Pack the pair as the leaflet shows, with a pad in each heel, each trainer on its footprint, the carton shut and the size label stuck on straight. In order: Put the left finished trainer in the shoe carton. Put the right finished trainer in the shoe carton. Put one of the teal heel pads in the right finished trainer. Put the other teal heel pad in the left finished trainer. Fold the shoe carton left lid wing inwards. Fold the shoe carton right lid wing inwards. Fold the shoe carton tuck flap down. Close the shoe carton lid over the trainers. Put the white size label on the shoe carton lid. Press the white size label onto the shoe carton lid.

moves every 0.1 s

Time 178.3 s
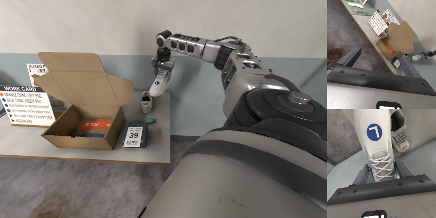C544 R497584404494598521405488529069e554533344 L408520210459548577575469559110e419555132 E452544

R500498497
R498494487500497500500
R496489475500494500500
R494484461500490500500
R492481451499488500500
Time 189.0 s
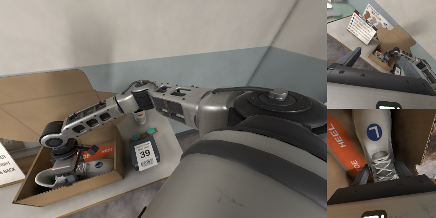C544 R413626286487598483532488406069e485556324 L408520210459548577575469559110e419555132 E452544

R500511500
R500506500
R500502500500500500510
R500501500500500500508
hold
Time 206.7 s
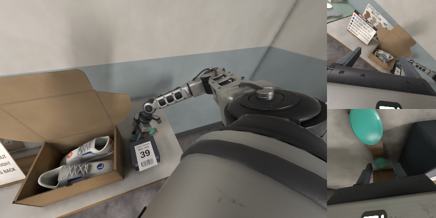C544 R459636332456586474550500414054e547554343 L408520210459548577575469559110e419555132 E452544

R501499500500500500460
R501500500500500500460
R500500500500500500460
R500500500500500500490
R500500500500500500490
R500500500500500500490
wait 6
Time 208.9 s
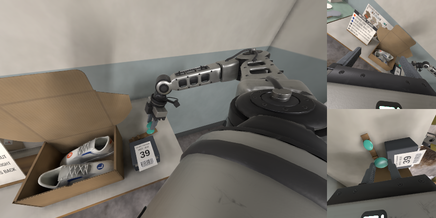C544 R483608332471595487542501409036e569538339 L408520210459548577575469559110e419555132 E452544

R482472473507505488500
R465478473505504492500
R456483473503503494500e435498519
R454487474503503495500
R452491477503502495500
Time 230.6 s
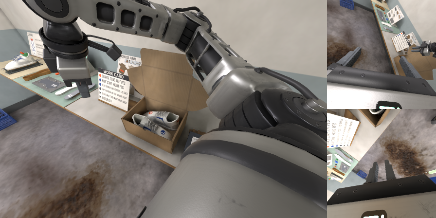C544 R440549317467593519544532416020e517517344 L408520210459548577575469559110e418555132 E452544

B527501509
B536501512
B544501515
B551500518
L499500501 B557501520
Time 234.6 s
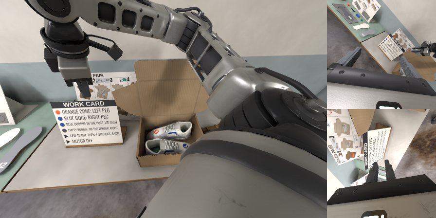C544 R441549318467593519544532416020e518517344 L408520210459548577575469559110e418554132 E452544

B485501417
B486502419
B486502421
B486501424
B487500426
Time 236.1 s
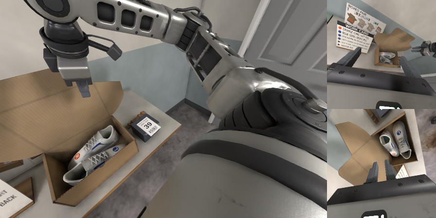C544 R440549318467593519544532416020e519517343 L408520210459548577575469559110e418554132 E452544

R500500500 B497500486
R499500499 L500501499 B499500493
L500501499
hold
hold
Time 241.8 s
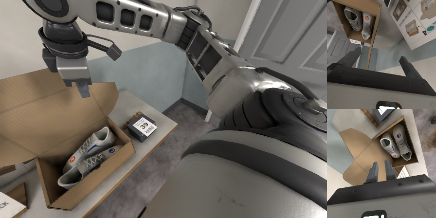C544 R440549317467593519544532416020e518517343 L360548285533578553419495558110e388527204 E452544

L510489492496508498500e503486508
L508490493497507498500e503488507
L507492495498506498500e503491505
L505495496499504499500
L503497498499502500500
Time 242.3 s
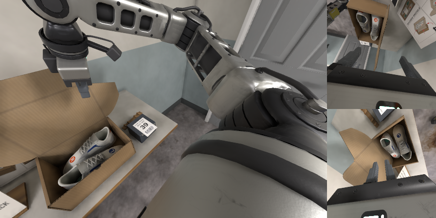C544 R440550317467593519544532416020e518517343 L364544282541579546425500566110e389522207 E452544

hold
L500499500
hold
hold
R499501511496497501504 L500508500500500500481
R497501523492493502512 L500517500500500500460
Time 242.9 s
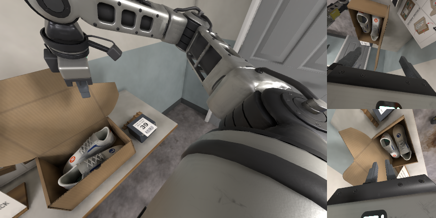C544 R440550319467593516545531416024e519518344 L364545282541579546425500567095e389522207 E452544

R496503537487490503500 L500526501500500500461
R496503546483487504508 L500530500500500500470
R496505553482486505500 L500526500
R496507553483486505500 L500517500
R495511547484487506500 L499509499
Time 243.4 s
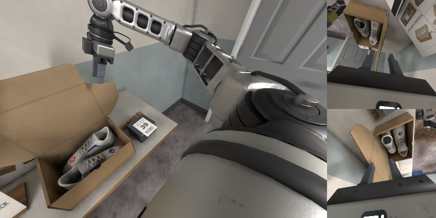C544 R438552344461590479562510423040e526528347 L364558282541579546425500567040e388530203 E452544

R492514540486488506500
R492514532488490505500 L500501500
R493511523491493504500
R495508514494496503500
R497504506498498501500
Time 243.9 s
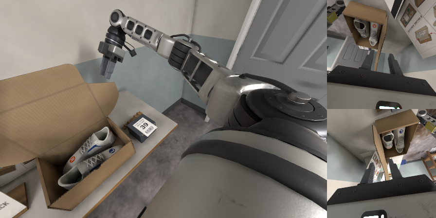C544 R434558360458579454574500433040e514533344 L364559282541579546425500567040e388530203 E452544

R499501502500499500500
hold
hold
R500509500 L500508500
R500518500500500500497 L500517500500500500497
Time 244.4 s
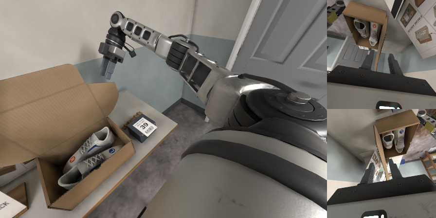C544 R434559360459579454575500433040e513533344 L364559282541579546425500567040e388531203 E452544

R500523500 L500523499
R500523500 L501524499e498507494
R500523500 L500524500
R500523500500500500497 L500523500500500500497
R500522501 L500522500
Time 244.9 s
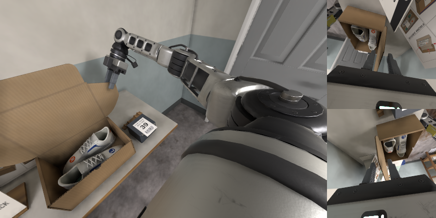C544 R434571360459579454575500434034e515540344 L364571282541579546425500567034e387536201 E452544

R500518500 L500518500
R500510500 L500510500
L500503500
hold
R500499500500500500466 L500499500500500500466
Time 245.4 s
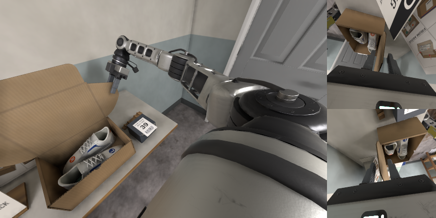C544 R434578360459579454575500433034e515542344 L364578281541579546425500567034e387539201 E452544

hold
R500500500
hold
hold
hold
R503500496500508499500e519499504 L504500498500492500500
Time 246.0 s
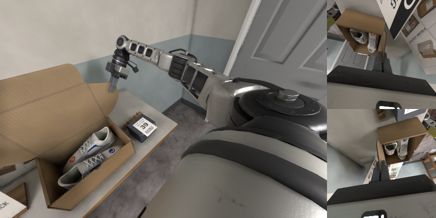C544 R434577360458579455573500432002e515542344 L364578281540579546425500566002e388538201 E452544

R507500492500516499500 L508500495500483500500
R509500488501521500500 L513500492500478501500
R509500486501524499500 L514500493500475500500
R508500485500526499500 L515500494500474500500
R507500484500526499500 L516500495500473500500e503492470
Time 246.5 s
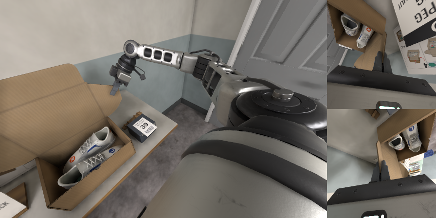C544 R438577354442578477537501407002e537543347 L371577278516579559404500526002e387539179 E452544

R505500483500526499500 L517500497500473500500e503488477
R503500483500526498500 L517501498500474500500e503492484
R501500483500526498500 L516501500499474500500e501493494
R500500483500525498500 L516501502499474499500
R499500483499525498500 L516501503499475499500
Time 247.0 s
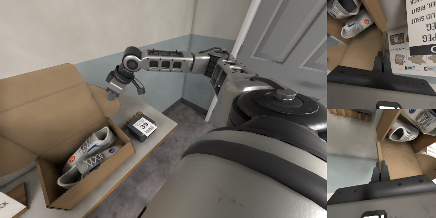C544 R440577344438578508488500401002e546540346 L380577278485579560403500476002e388534172 E452544

R497500483499525499500 L516501505500475500500
R495501484500525499500e477497503 L515501506500474500500
R494501484500525500500e469498502 L515502507501474500500
R495503483501524502500e467504500 L515503506502476502500
R498505483503522504500 L516506504504478504500
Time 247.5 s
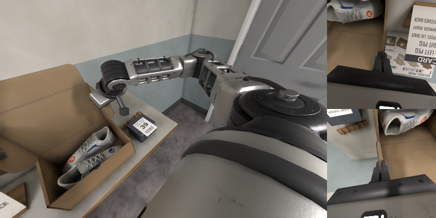C544 R438578336446576535447500415002e533541347 L388578280459577549422499437002e387535185 E452544

R503509484506516508500 L516509499508484507500
R507512485508510511500 L515513494510490510500
R510515486510505512500 L514516491511495512500
R512517488511502513500 L513518490512498513500
R512519489512500513500 L511520490512499513500
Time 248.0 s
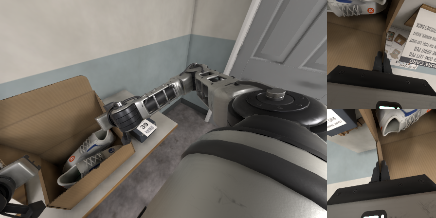C544 R442586328437552558432500426002e530551345 L397586277436552556435501424002e387545191 E452544

R511519490511500513500 L511520490512499513500e505525502
R510520490511500513500 L510521491511500513500
R509520492511500512500e502521492 L509521492511500513500
R508519493510500511500 L507520493510500512500
R506516494508500509500 L506517494508499510500
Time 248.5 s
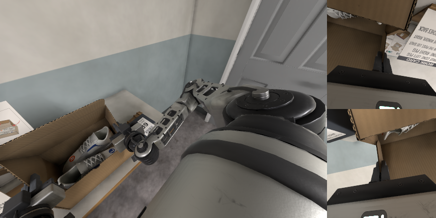C544 R447596323428521566433499426002e532565340 L402596272427521565434501425002e391559192 E452544

R504509496504500505500 L504510496504499505500
hold
R500500499 L500501500499500500500
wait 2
L500501500499500500515
hold
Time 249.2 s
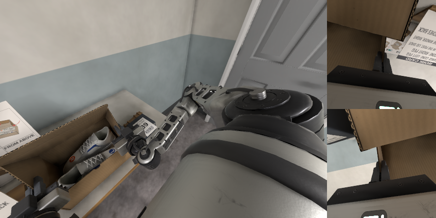C544 R448598323427516567432499426002e532568339 L403598272426517565434501425002e392563192 E452544

hold
hold
L501499499
L508497493
L516496485
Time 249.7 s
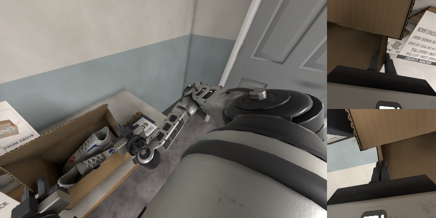C544 R448598323427517566432499426002e532568339 L406597270426518565434501425017e393563192 E452544

L523495479e508517489
L523494476501499500500e512523481
L504495471500496500500e510515468
L481497468499493501500e502498460
L463496474495494500500e494478461
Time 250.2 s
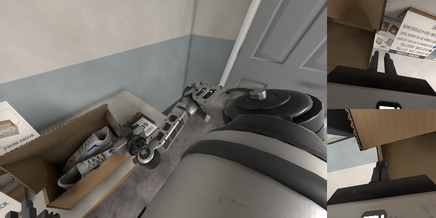C544 R448598323427517566432499426002e532567339 L408595256422518560439500421017e396569179 E452544

L455494486490497497500e490464465
L456490505482503494500e489456475
L463485520476509492504e489455486
L475479522474514493500e491456493
L485476516473517494508
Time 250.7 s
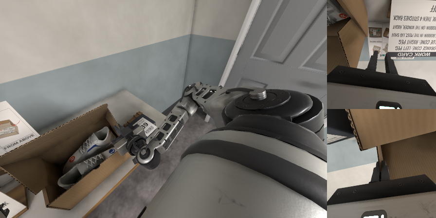C544 R448598323427517566432499426002e532567339 L387587260433549556428477435029e391547167 E452544

L492474509473518495500
L497473505474518496506
L500473503474519497500
L502473503474520497507
L504473504474520496500
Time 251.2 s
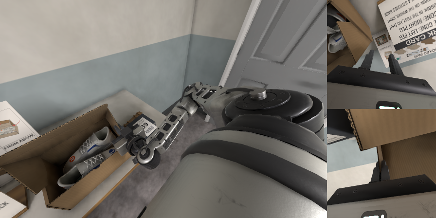C544 R448598323427517567432499426002e532567339 L385573263454575547411461475042e390529168 E452544

L508474507474521496506
L517477516476522496500
L526481524478522496504
L533487532482520496500e502478555
L537493537487518495503
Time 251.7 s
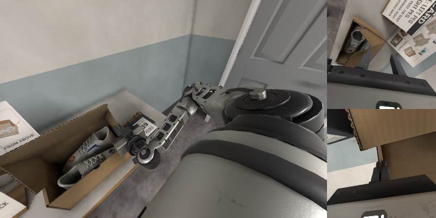C544 R448598323427517567432499426002e532568339 L398561276477594523410470531055e388516191 E452544

L539496538489517495500
L539497538489517495504
L539497538490516495500
L537497536490515495500e523495551
L529497529492512496500e522496540
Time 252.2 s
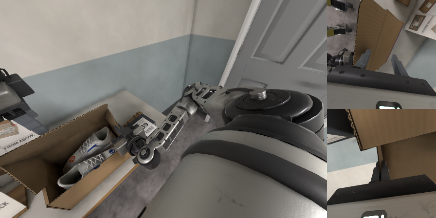C544 R448598323427517567432499426002e532568339 L417559294490599510421487559059e397513222 E452544

L520498520495509497500e517498527
L510499510e508500513
L503500503500501500500
L500500500
hold
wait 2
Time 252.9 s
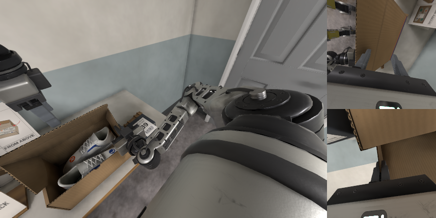C544 R448598323427517566432499426002e532568339 L423559300493600506425491566059e402512229 E452544

L499500500
hold
L499500500
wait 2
L506506494501501502500
L512511489504502504500
L512513489508501508500
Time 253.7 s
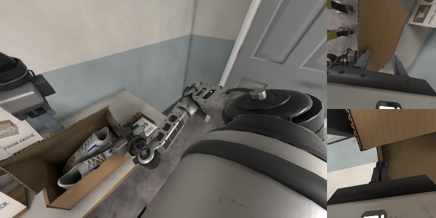C544 R448598323427516566433499426002e532568339 L425561297489599511427485566059e400513227 E452544

R500501499499500500500 L510513490510500511500
L508515492511500513500
L506517494512500513500
L502519498512500513500
L499521501512501513500
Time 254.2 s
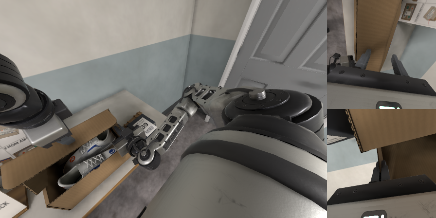C544 R448598323427516567432499426002e532568339 L428568294468590530433456560059e399512224 E452544

R500499500 L493523506511501513500
L487524511510500512500e503507508
R500500500 L480519517509499511500
L476512521508500509500
L477504521506500506500
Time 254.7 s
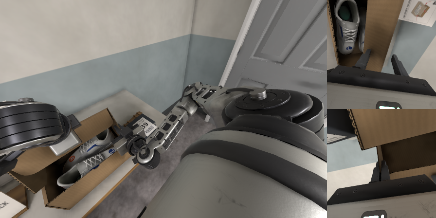C544 R448597323428517567432500427002e532567339 L421577301451574546445433550059e399515227 E452544

L482499516504500505500
L495500504501500502500
L507503493498499499500
L512502488497499497500
L512501489497500496500
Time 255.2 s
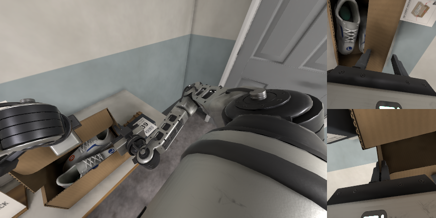C544 R448597323428517567432500427002e532567339 L422578300452575544444434551059e399516227 E452544

L507500493
hold
hold
hold
R501501499499499501515
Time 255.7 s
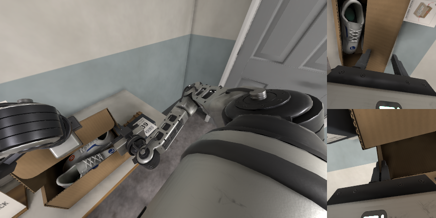C544 R448597323428517567432500427005e532568339 L424578299453577544444436552059e399516227 E452544

hold
hold
hold
R504500497
R511498490
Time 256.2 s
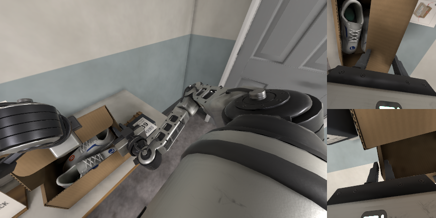C544 R449598322427517566433499426017e533568339 L424578299453576544444436552059e399516227 E452544

R517496484500501500500
R521495479e501507496
R525496484500503500500e507509495
R529498498500507500500e521512492
R532501513500510500500e533510491 L499502500498500498500
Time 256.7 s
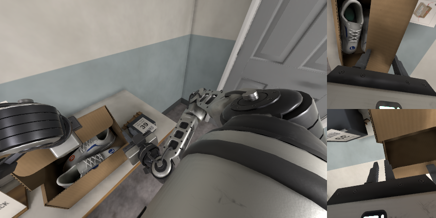C544 R463596316432518571427499431017e538573336 L423578299453577544443436552059e399516227 E452544

R533504526500513500500e538505491 L499504500494500494500
R529505528500513500500e530499495 L499506500491500491500
R522504523500511500500 L499508500489500489500
R514502514500507500500 L499508500489501488500
R506501506 L499508500489501488500e499504500
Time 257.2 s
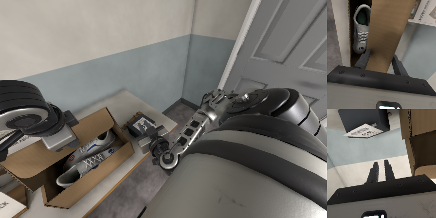C544 R475597327446518582416499446017e552572334 L423580299469591529434458562059e398518226 E452544

L500508500489500488500
L500507500489500488500
L501510498492501491500
L504516496
L506520494502500503500
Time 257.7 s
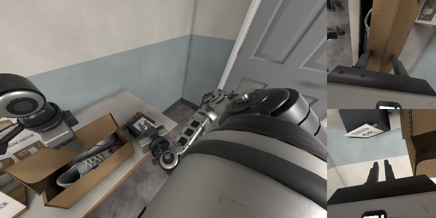C544 R475598327446518583416499446017e552572334 L425586297482597517430475567059e397522227 E452544

L506521493506500508500
L506520494508500509500
L505519495508500508500
L504514496506500506500
hold
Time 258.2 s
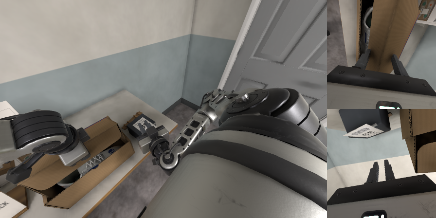C544 R475598327446518582416499446017e552572334 L428594294469591529434458562059e397524227 E452544

hold
L500501500
hold
L501503499502500501500
L502507497505500504500e502501503
L503511496506500506500e503502505
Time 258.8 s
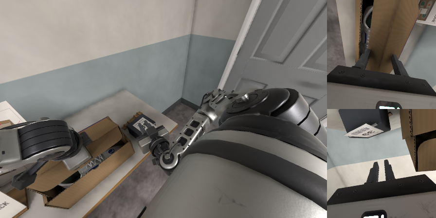C544 R475598327446518583416499446017e552572334 L428596294466588533436452560060e398525228 E452544

L503512497506500507500
L504512497504500505504
L504511496
L505508495497500497508
L506504494492500491500
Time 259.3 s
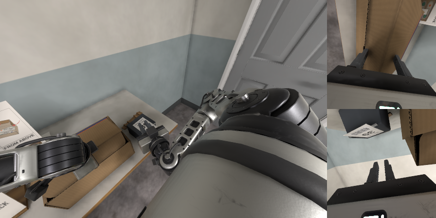C544 R475597327446518582416499446017e552572334 L431601291463586535437450559072e399528230 E452544

L507502493488500488506
L508504491487500487500
L509508491488501488500
L509514492491500491500
L507519494494500494500
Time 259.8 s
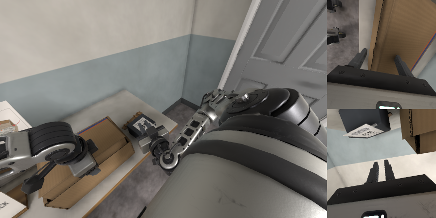C544 R475597327446518582416499446017e552572334 L435606287482597517430476567079e397530228 E452544

L505520496497500496500
L502517498498500498500
L501515498499500499500e502505503
L500511499
L500505500
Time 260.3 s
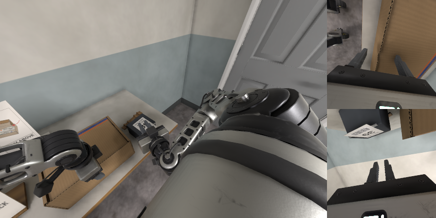C544 R475597327446518582416499446017e552572334 L436613286485598515429479568079e398534229 E452544

hold
hold
R500502503504498494508 L500491500
R501503505508495488521 L499480500
R504504506512491482500 L497469498
R506506505514489478510 L493464492501499500500
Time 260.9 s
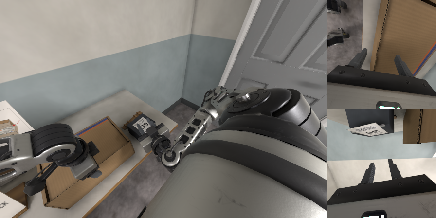C544 R476598328444518581420513442038e555569335 L435607286485598514429479568079e397530227 E452544

R509507503516489476500e513482504 L483468481503498501500
R511508501517488476508e513482503 L473476469504498501500
R512509499518488477500e514484502 L467481463505498501500
R513509498518488478500 L466484461505497502500
R514509497519488478500 L466486461505496502500
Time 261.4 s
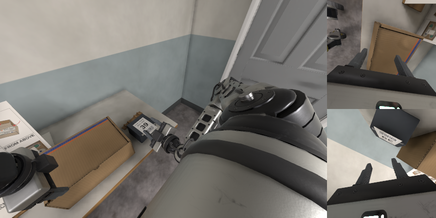C544 R482603329434519573455567441056e562560336 L421592270482596522427472563079e388523202 E452544

R514509496519488478500 L466486461505497502500
R514509495519488479500 L467486462505497502500
R514509495520488480500 L470487465505497501500
R514509495520488480500 L477491474503498501500
R513509495519489480500 L485494484501499501500e507500471
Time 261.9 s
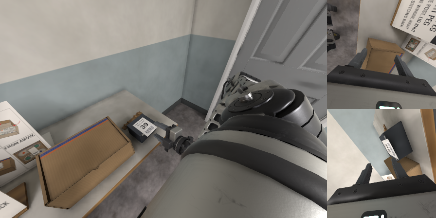C544 R490608327426521564499594467056e570554335 L405585251478593530425465556079e390525168 E452544

R511508496515491484500 L492497492e504498486
R507505497510493490500 L497499497500499500500
R504502499505496495500
R501501500502499498500
hold
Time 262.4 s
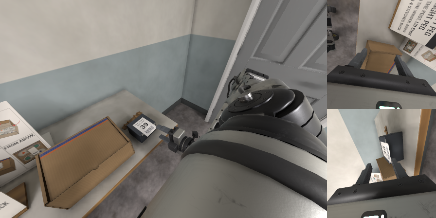C544 R493611325424524560519597485056e572552334 L403584248478593530424464555079e391524164 E452544

R500500500
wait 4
L501501500
hold
hold
hold
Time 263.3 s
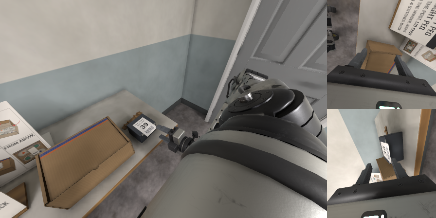C544 R493611325424524560519597485056e572552334 L403585248478593530424464555079e391524165 E452544

R497509503500500500492
R493519506500500500486e486511505
R490521508e484513505
R488517510e486510504 L500500500
R486510511
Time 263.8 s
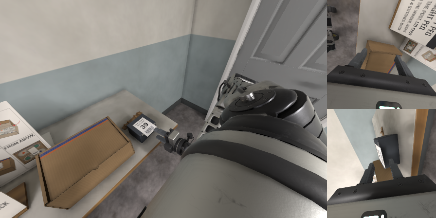C544 R489619329424524560518597485042e566557336 L403585248478593530424464555079e391524165 E452544

R484504512
R484502512
R487501511
R492500506
hold
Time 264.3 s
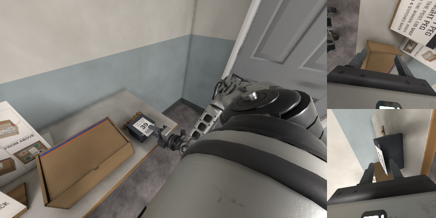C544 R482620334424524560518597485042e563558337 L403585248478593530424464555079e391524165 E452544

hold
R501500500500499500460
R501500500500499500460
R500500500500500500463
hold
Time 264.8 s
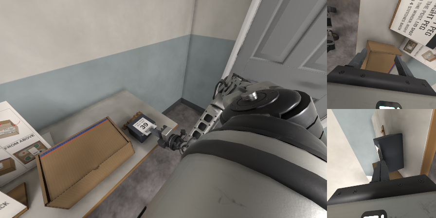C544 R482620334423524560519597485000e563558337 L403585248478593530424464555079e391524165 E452544

hold
hold
R499494501
R498487501
R497484502
R497484502
